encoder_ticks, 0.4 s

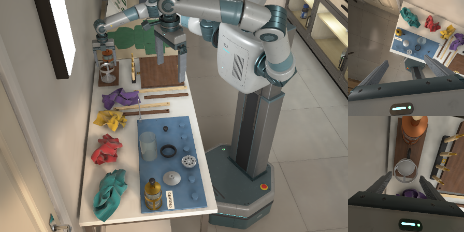R joints 74 83 -86 71 -88 78 -74, 476 -763 139, 0 0 -100, -89 46 0, 99. L joints 147 17 -127 70 -36 99 -141, 584 141 647, 0 0 -100, 0 -100 0, 128. Torso joints 734. Base. Camera 1169 1035 1377, -41 -62 -67, -83 56 -1
2891,2987,1072,2855,1042,2937,1201,99,3724,2238,605,2847,1642,3170,445,128,734,0,0,2048

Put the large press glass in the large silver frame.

2940,2998,1122,3055,1006,3036,1391,99,3724,2237,605,2845,1642,3171,445,128,734,0,0,2048
